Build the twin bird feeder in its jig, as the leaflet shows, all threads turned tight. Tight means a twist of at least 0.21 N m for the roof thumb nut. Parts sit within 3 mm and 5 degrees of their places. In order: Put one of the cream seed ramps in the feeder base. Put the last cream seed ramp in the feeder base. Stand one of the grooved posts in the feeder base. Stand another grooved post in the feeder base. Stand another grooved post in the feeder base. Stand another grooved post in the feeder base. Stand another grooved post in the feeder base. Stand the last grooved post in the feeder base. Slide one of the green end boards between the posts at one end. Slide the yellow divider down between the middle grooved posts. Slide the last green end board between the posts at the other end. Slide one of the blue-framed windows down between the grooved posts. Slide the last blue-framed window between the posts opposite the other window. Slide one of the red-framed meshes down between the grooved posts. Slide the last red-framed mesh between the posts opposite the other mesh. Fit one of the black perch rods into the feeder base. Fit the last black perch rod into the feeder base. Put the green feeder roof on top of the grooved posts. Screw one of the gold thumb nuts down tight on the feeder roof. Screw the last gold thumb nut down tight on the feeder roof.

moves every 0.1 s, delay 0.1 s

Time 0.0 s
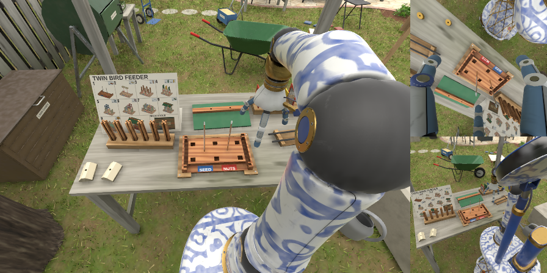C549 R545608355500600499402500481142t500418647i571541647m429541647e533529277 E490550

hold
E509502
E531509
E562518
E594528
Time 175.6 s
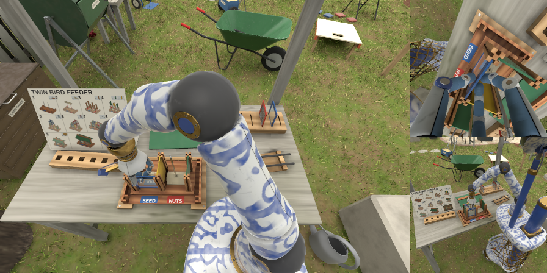C554 R442657321501600497500503600012t500485646i511507646m488507646e500544297 E500554

hold
Rm499500500
R500497500t500497500i503502500m497501500
R500491500
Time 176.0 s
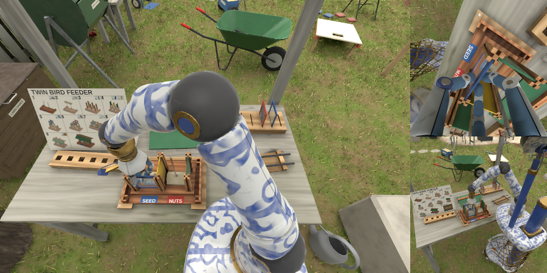C554 R442657321501600497500503600014t500485647i513507647m487507647e500544297 E500554

R500480500
R501466500501499500500m499501500
R505455503501498500500
R513447508500496500500
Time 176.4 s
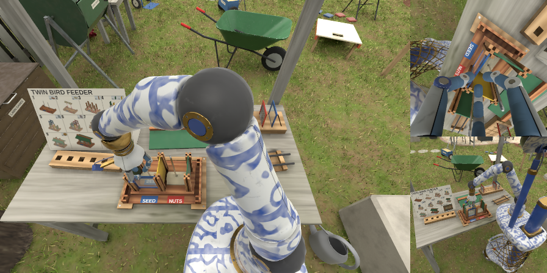C554 R443646321501600498499502600020t500482647i515509647m484509647e504541294 E500554

R524449516500493500500
R536460525501489500500
R546476530501486499500
R551492534502484499500
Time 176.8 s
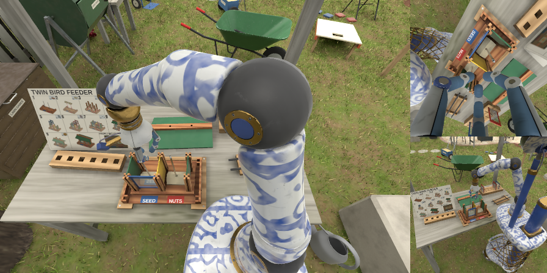C554 R455626330500600500485500599020t500482647i515509647m484509647e516534287 E500554

R553504535502484499500
R554510535502484499500
R553512535502483499500
R553513535502483499500
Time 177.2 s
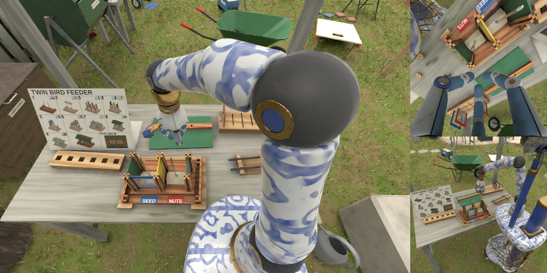C554 R478628345500600502461498592020t500482647i515509647m484509647e525532286 E500554

R553514534503484498500
R553513534503484498500
R552513534502484498500
R552513535503484498500
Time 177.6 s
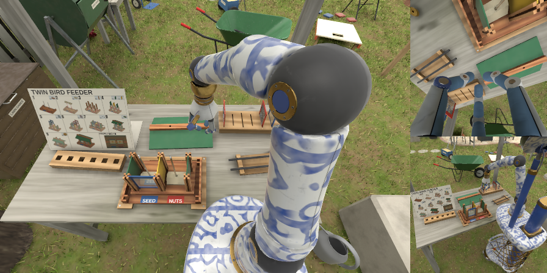C554 R502634361501600506439496580020t500482647i515509647m484509647e530533291 E500554

R553514535503483498500
R553513534503483498500
R552513534502484498500
R552513535502484498500
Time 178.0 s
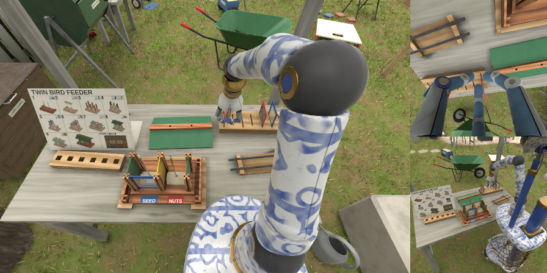C554 R525640376501600509421495562020t500482647i515509647m484509647e537536300 E500554

R552513535503484498500
R552513535503483498500
R552513535503483497500
R552514535503484497500
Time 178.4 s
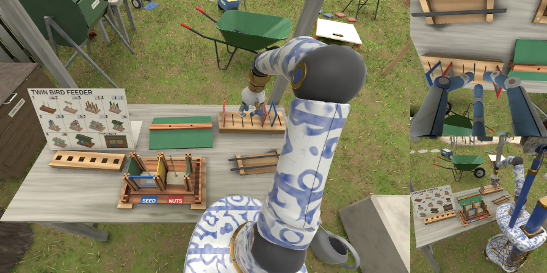C554 R548646392500599512408495540020t500482647i515509647m484509647e547544312 E500554

R552514535503484497500
R552513535503484497500
R549512533503485497500
R542511529503487498500
